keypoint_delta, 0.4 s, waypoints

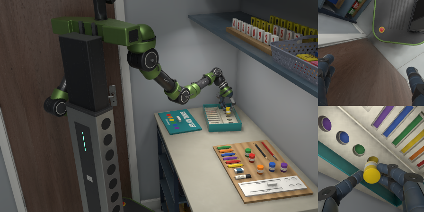R 409 926 1995, 15 99 1, -70 10 71, 21, tips 0 -20 145, 12 19 146, -12 18 146. L -411 1089 1937, 13 98 16, -62 21 -75, 126, tips 0 75 145, 12 -74 147, -12 -74 147. Base. Camera 1857, -2 41 91, 100 4 0

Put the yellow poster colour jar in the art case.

R493524500497500512518498490t500510497i500491497m500492497 L500500500500500501500500500 B500500500
